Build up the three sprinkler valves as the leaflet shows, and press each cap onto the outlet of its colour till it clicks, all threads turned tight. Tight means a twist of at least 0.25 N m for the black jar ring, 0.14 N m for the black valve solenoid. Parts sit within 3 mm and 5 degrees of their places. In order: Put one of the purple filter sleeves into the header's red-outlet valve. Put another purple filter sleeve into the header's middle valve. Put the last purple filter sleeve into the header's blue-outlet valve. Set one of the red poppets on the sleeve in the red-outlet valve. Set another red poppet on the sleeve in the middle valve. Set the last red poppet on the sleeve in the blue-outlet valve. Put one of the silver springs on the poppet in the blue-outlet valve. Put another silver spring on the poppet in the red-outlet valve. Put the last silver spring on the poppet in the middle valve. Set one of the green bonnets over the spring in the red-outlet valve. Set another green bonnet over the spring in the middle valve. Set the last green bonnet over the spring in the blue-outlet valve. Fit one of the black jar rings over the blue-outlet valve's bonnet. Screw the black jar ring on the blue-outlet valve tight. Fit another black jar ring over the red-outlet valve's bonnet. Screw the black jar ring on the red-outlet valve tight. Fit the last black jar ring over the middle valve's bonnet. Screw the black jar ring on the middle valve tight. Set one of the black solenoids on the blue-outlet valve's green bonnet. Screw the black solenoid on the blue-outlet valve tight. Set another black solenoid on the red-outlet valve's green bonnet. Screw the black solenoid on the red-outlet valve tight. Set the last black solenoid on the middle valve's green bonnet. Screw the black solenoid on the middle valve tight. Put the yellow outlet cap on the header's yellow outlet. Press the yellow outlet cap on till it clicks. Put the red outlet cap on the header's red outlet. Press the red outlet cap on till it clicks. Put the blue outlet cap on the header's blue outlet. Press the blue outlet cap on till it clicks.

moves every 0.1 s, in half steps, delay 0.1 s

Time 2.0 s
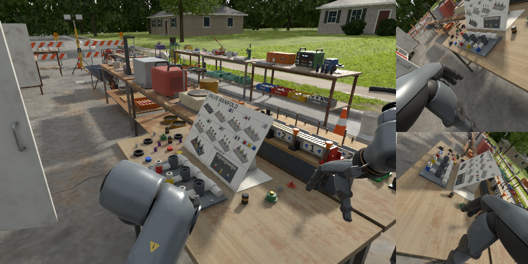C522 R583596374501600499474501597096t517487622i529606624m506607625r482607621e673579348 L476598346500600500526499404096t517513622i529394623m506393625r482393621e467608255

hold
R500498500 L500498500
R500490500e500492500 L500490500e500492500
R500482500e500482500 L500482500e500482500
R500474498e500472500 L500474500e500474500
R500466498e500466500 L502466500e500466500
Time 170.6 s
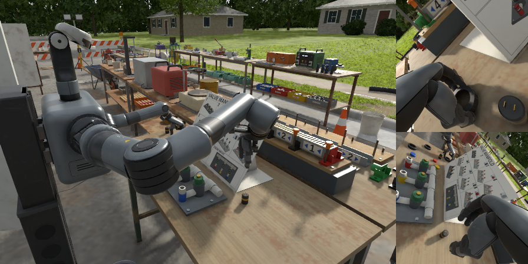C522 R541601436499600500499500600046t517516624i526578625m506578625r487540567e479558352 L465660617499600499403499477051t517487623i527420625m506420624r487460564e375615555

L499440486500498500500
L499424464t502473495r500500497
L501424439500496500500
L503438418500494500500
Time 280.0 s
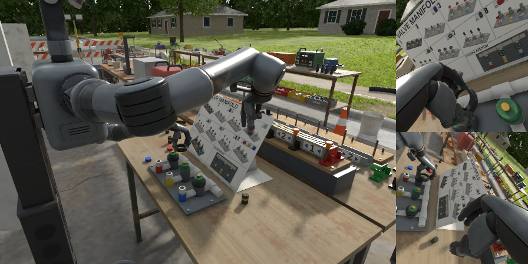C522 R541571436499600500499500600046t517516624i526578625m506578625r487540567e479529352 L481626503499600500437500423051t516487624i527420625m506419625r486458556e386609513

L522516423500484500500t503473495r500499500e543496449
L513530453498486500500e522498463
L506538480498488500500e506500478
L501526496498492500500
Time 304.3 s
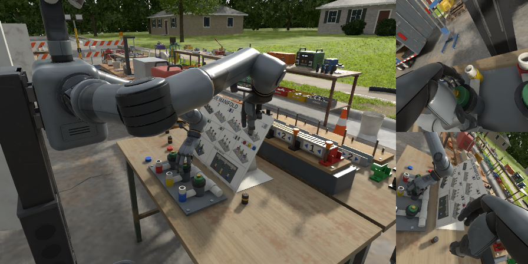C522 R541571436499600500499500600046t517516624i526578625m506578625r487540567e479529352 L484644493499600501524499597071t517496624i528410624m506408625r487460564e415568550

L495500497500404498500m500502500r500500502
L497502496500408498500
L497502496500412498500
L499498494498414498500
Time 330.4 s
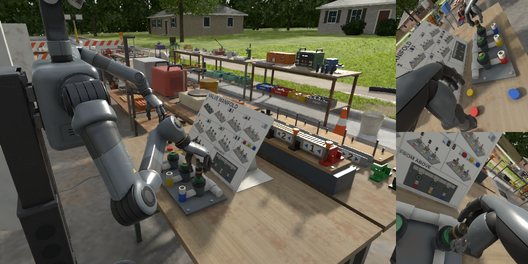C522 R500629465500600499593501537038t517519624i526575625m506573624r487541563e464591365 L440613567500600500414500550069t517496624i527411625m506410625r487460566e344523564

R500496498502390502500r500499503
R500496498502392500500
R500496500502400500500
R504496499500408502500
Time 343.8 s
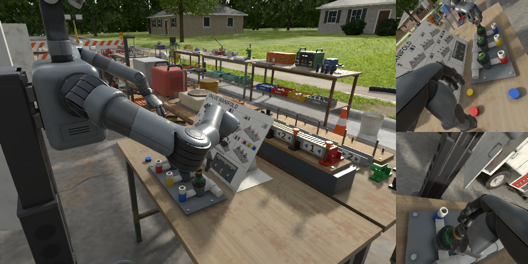C522 R501628464500600500401500513038t516520623i526574625m506574625r487540567e495566384 L440613567500600500414500550069t517496624i527411625m506410625r487460566e344523564

R498500500
hold
Rt500504500i500496500m500496500
R500500500500498500500t500505500i500495500m500495500
Rm500495500
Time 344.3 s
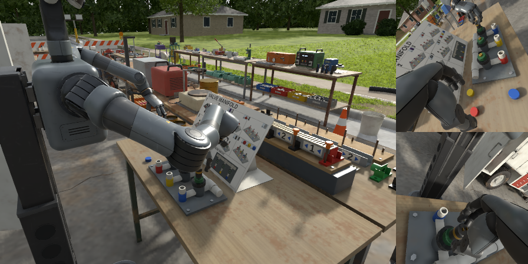C522 R501628464500600501401500513036t516520623i526573625m506573625r487540567e495566384 L440613567500600500414500550069t517496624i527411625m506410625r487460566e344523564

Rt500504500i500495500m500498500
Rt500504500i500495500m500500499
R502500500500502500500t500504500i500495500
Rt500504500i500501500
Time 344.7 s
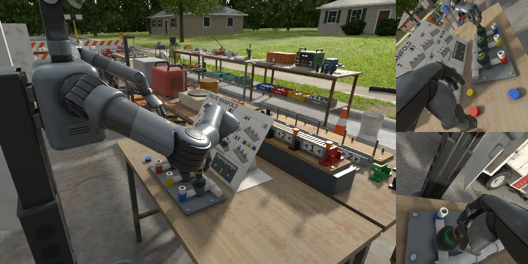C522 R501628464500600501401500512026t517526624i525567625m506571624r487540567e495566384 L440613567500600500414500550069t517496624i527411625m506410625r487460566e344523564

R502500500500502500500t500504500i500501500
R500500500500508500500t500504500m500501500
R500500498500528500500t500504500
R498500498500552500500t500501499i500498499
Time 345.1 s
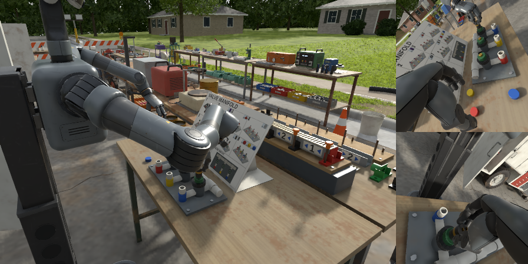C522 R501628464500600500402500518023t517530624i525569625m506572624r487540567e495565382 L440613567500600500414500550069t517496624i527411625m506410625r487460566e344523564

R495502497500580500500t501509497i499493498m500495499r500500498
R495502497502598500500t502517494i499489497m500491498r500500497e466476417
R496500499502606500500t503519494i499489498m500491498
R498502500500606500500t504521493i499488497m500490497r500500497
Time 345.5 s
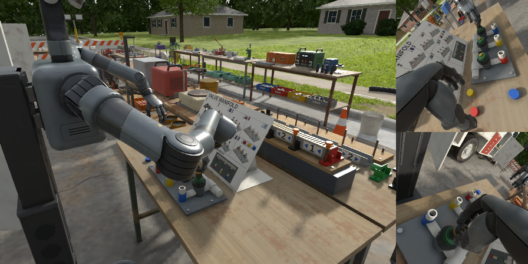C522 R500628464500600500432500573020t516533623i525567624m506570624r487540564e488561366 L440613567500600500414500550069t517496624i527411625m506410625r487460566e344523564

R498502502502598500500t504523491i499486496m500489496r500500497e458488441
R498502502502592500500t504526489i499484495m500487495e452516452
R498502502502590500500t504528488i499484495m500487495r500500497
R499502504500590500500
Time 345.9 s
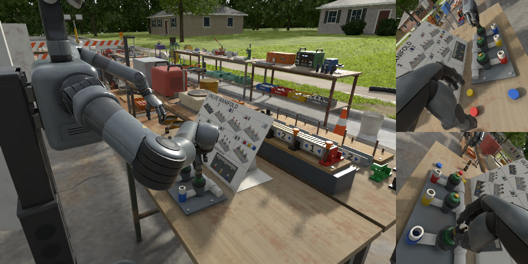C522 R499628464499600500499500600018t517533623i525567625m506570624r487540561e478563355 L439613567500600500414500550069t517496624i527411625m506410625r487460566e344523564

R499502504500594500500r500500497e437598500
R501502504500602498500
R503504506500608498500
R505504505500610498500r500501499
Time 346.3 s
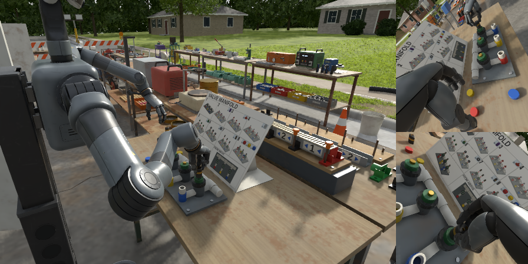C522 R499629465499600500567500575018t516533623i525567625m506569624r487540558e464586360 L439613567500600500414500550069t517496624i527411625m506410625r487460566e344523564

R505504503500610500500e463594595
R507504503498610500500
R507504503498598500500r500501499
R504504501498576500500
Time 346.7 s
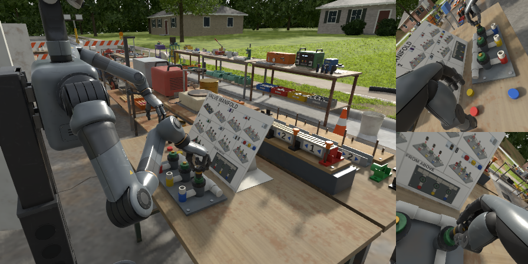C522 R499629466499600502600501502018t516533623i525566624m506569624r487541557e457604381 L439613567500600500414500550069t517496624i527411625m506410625r487460566e344523564

R502504500496550501500e493520560
R502504498496522501500
R502504498
hold
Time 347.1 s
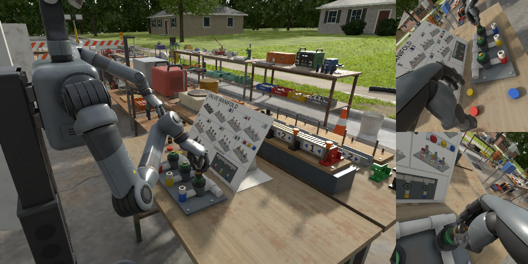C522 R500629467500600501596500471018t516533623i525566624m506569624r487542557e456607389 L440613567500600500414500550069t517496624i527411625m506410625r487460566e344523564

hold
Rt503516495i499491498m500493498
Rt500502500i500499500m500499500
Rt500499500i500501500m500501500
Rt500499500i500501500m500502500
R502504498500498502500t500499500i500502500m500502500
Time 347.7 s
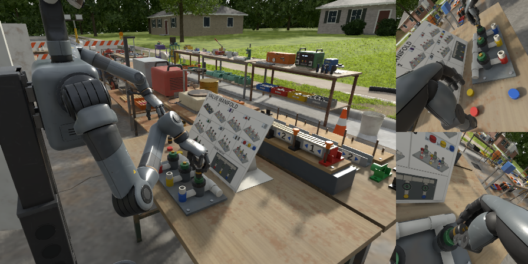C522 R500629467500600501596500471022t516530623i525567625m506570624r487542557e456607389 L440613567500600500414500550069t517496624i527411625m506410625r487460566e344523564

R500504498500494502500t500498500i500503500m500503500
R500502498500476500500t500490500i501507500m500506500r500499503
R500500498500454500500t500488500r500499505
R499498496500426500500t501492500i500503500m500502500r500499505
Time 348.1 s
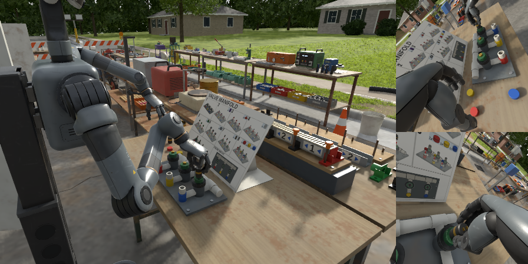C522 R500629466499600501599501484032t516525624i526572625m506575624r487541558e457605383 L440613567500600500414500550069t517496624i527411625m506410625r487460566e344523564

R499498496500404500500m500498501r500499506e528438393
R499498496502394500500r500499505
R499498496502392500500m500498500
R499498496502392500500r500500502
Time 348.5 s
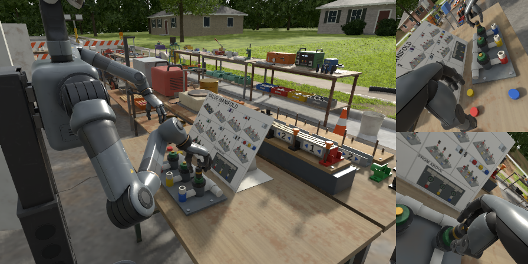C522 R499629465499600500590501544039t517519624i526574625m506575625r487540564e461594366 L440613567500600500414500550069t517496624i527411625m506410625r487460566e344523564

R500498498502392502500t500501500
R502496498500398502500
R504496497500406500500
R506498497502410500500
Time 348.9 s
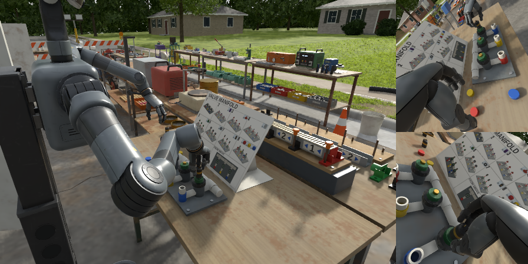C522 R499629464499600499521501598038t517520624i526574625m506574624r487540566e477565355 L440613567500600500414500550069t517496624i527411625m506410625r487460566e344523564

R506498497502412502500
R506496499500410502500
R504496501500400502500
R503496504500392502500
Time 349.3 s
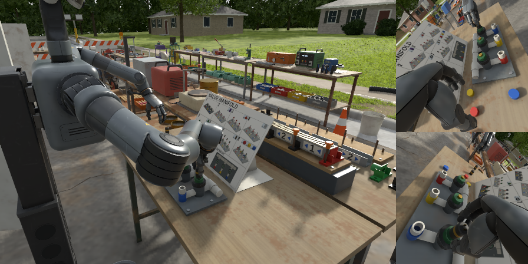C522 R500629463500600500455500589037t517520624i526574625m506574624r487540566e487560364 L440613567500600500414500550069t517496624i527411625m506410625r487460566e344523564

R503496504500390502500
R501496504498398500500
R501496504498418500500
R500496502498444500500
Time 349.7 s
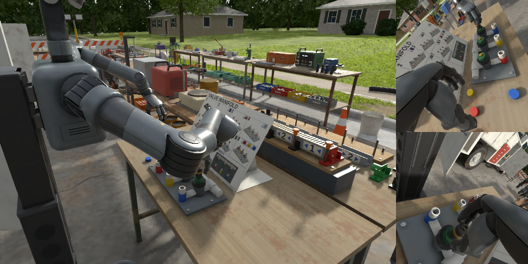C522 R501628464500600501405500532037t517520624i526574625m506574624r487540566e494565381 L440613567500600500414500550069t517496624i527411625m506410625r487460566e344523564

R500498500498472500500
hold
hold
R500500500500500500500
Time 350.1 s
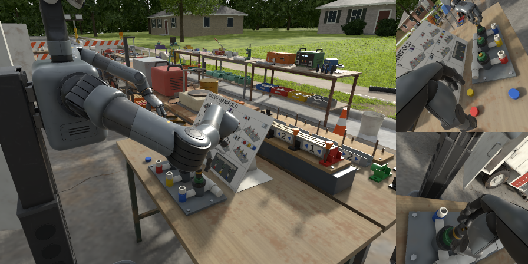C522 R501628464500600500401500514037t517520624i526574625m506574624r487540566e495565384 L440613567500600500414500550069t517496624i527411625m506410625r487460566e344523564

Rt500504500i500496500m500496500
R498500500500498500500t500505500i499495500m500495500
Ri499495500
R500500500t500504500i499494500m500501500
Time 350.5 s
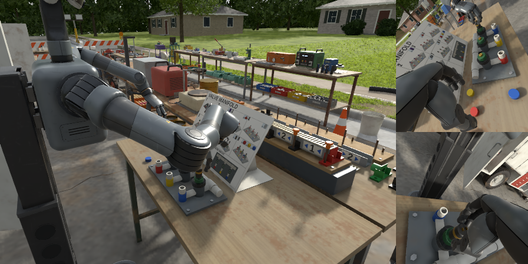C522 R501628464500600500401499513030t517523624i526570625m506571625r487540566e495566384 L440613567500600500414500550069t517496624i527411625m506410625r487460566e344523564

Rt500504500i499494500
R502500500500502500500t500504500i500497500
Rt500504500i500500499
Rt500504500i500500499
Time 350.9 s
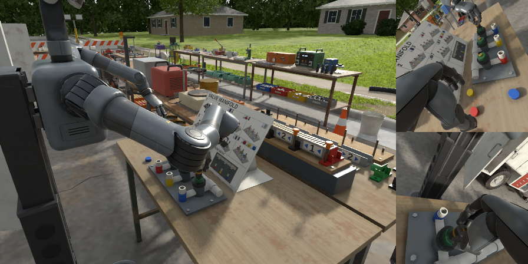C522 R501628464499600500401499514025t517528624i525567625m506572625r487540566e495566384 L440613567500600500414500550069t517496624i527411625m506410625r487460566e344523564

R500500500500508500500t500504500
R500500500500528500500t500504500
R498500498500552500500t500501500m500499500
R496502499502580500500t501509497i500494499m500495499r500500499
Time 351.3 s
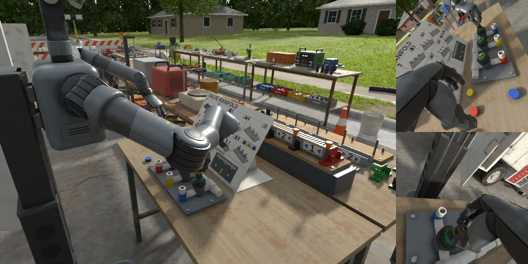C522 R501628464500600500404500529023t517531624i525568625m506572625r487540566e494565379 L440613567500600500414500550069t517496624i527411625m506410625r487460566e344523564

R496502499502600500500t502517493i499490497m500491497r500500497
R498502498502606500500t503525490i499487496m500488496
R498502500500606500500t503526489i499485495m500488495r500500497e464462428
R498502502500600500500t504528488i499484495m500487495r500500497e460482440
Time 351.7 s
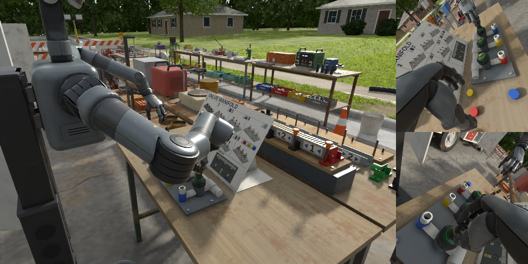C522 R500629464500600500449500586019t517533623i525567624m506570624r487540564e486560362 L440613567500600500414500550069t517496624i527411625m506410625r487460566e344523564

R498502502502592500500e450520452
R500502502502590500500r500500497
R501502504502590500500r500500497
R501502506500594500500
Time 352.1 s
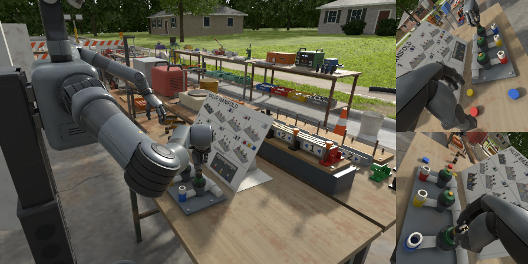C522 R499629464499600500517500599018t517533623i525567624m506569624r487540560e475568354 L439613567500600500414500550069t517496624i527411625m506410625r487460566e344523564

R503502506500604500500r500501498
R505504505500610498500
R505504505500610498500
R507504503498610500500m500488496r500501499
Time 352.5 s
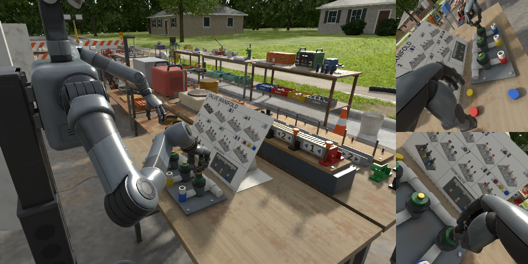C522 R499629465499600501582500558018t517533623i525567624m506569623r487541558e461592364 L439613567500600500414500550069t517496624i527411625m506410625r487460566e344523564

R507504503498610500500
R507504503498598500500
R506506501496578501500e485538590
R504504499496550501500
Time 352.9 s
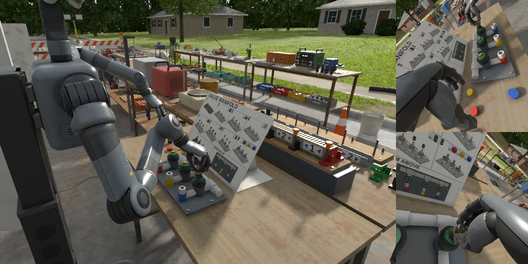C522 R499629467500600502599501485018t517533623i525566624m506569624r487542557e455606386 L439613567500600500414500550069t517496624i527411625m506410625r487460566e344523564

R504504497496522501500
R504504497498506502500
hold
hold
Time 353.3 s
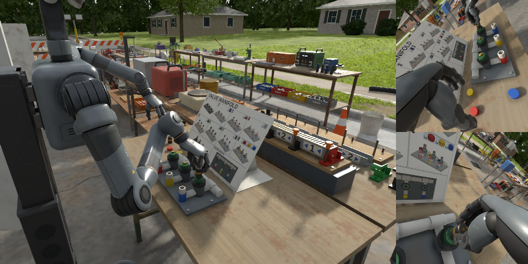C522 R500629467500600502595501469018t517533623i525566624m506569624r487542557e454607390 L439613567500600500414500550069t517496624i527411625m506410625r487460566e344523564

Rt502517494i499492498m500493498
Rt500502500i500499500m500499500
R504504497498498500500t500499500i500501500m500501500
Rt500499500i500502500m500502500
R500506498t500500499i500503500m500503500
R500504498498494500500t500499499i500503500m500503500
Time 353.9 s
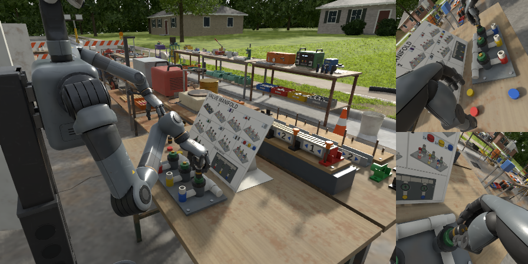C522 R500629466500600502595501470024t517529624i525568624m506570624r487542557e454607389 L440613567500600500414500550069t517496624i527411625m506410625r487460566e344523564

R500502498498476500500t500491499i501506500m500506500r500499503
R500502498498454502500t500490500i500504500m500504500r500499505
R499500496500426502500m500502501r500498506e523462418
R499498496500404500500t500497501m500499501r500499506
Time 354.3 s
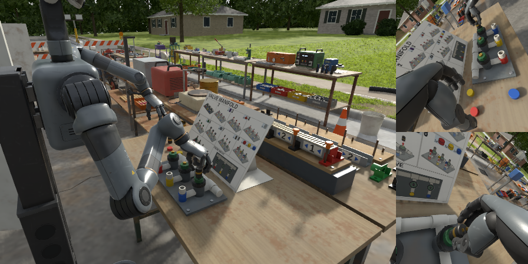C522 R500630466499600500600501495037t517521623i526573624m506575624r487541561e457603378 L440613567500600500414500550069t517496624i527411625m506410625r487460566e344523564

R497498496500394500500
R497500496502392502500r500500503e537410403
R499500496502392502500t500501500i500501501
R500498498502394500500
